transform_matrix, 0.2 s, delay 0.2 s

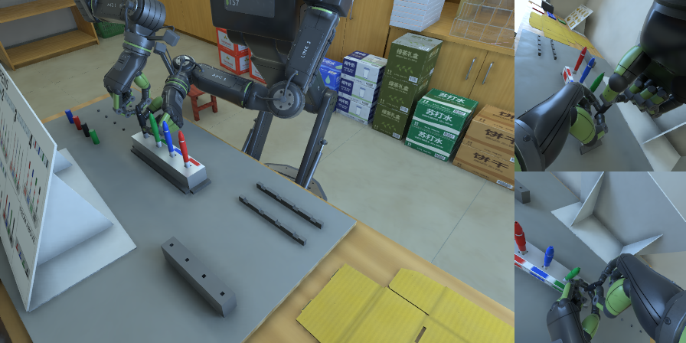R 495 -61 942, -4 1 -100, 99 -15 -5, 0, tips 17 35 106, 19 56 108, 7 45 63, -10 43 56, -22 42 51. L 500 -57 898, 87 -32 -39, -34 -94 0, 0, tips 18 -36 105, 18 -57 108, 6 -45 62, -10 -43 55, -22 -42 51. Base. Camera 917 565 1361, -62 -42 -66, -54 84 -3
right matrix: 0.150 0.988 -0.044 0.495 0.989 -0.150 0.009 -0.061 0.002 -0.045 -0.999 0.942; gripper: 0.000; thumb: 0.017 0.035 0.106; index: 0.019 0.056 0.108; middle: 0.007 0.045 0.063; ring: -0.010 0.043 0.056; little: -0.022 0.042 0.051
left matrix: 0.363 -0.344 0.866 0.500 -0.133 -0.939 -0.318 -0.057 0.922 0.000 -0.386 0.898; gripper: 0.000; thumb: 0.018 -0.036 0.105; index: 0.018 -0.057 0.108; middle: 0.006 -0.045 0.062; ring: -0.010 -0.043 0.055; little: -0.022 -0.042 0.051
base: 0.000 0.000 0.000

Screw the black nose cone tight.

right matrix: 0.146 0.988 -0.048 0.495 0.989 -0.146 0.004 -0.060 -0.003 -0.048 -0.999 0.941; gripper: 0.005; thumb: 0.017 0.031 0.107; index: 0.018 0.060 0.108; little: -0.021 0.041 0.051
left matrix: 0.362 -0.347 0.865 0.499 -0.135 -0.938 -0.319 -0.059 0.923 -0.001 -0.386 0.897; thumb: 0.019 -0.045 0.100; index: 0.021 -0.044 0.100; ring: -0.010 -0.043 0.056; little: -0.021 -0.041 0.051
